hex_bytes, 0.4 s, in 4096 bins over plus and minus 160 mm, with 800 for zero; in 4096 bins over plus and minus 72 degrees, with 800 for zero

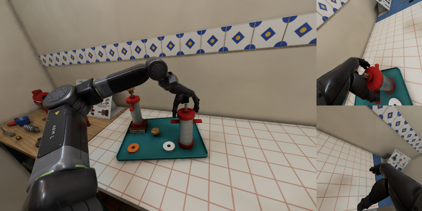R 481 163 62, 0 100 0, 72 1 69, 96, tips 15 -12 123, 21 106 124, 4 106 125, -13 107 122, -28 104 102. L 88 262 429, 0 100 0, -95 0 -31, 87, tips 15 4 124, 23 -98 125, 7 -98 125, -9 -40 66, -21 -39 59. Head 47 21. Camera 1303, -5 45 89, 99 11 0

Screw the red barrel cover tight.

7FE8068048008008000008008008008008008008008008008008008008008008008047F57FE7FE80136317A800800800800800800800800800800800800800800800800800
